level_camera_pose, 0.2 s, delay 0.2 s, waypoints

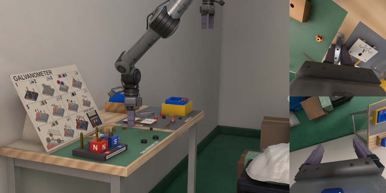R 362 25 2382, 0 100 0, -50 0 -87, 94. L -56 440 1747, 0 100 0, 8 0 100, 22. Base. Camera 452, 0 18 98, 100 -1 0
R591506846500600500450500413094 L486610687500600500508500600022 B500500500

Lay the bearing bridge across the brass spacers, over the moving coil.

R590506846 L486610687500600500508500600000
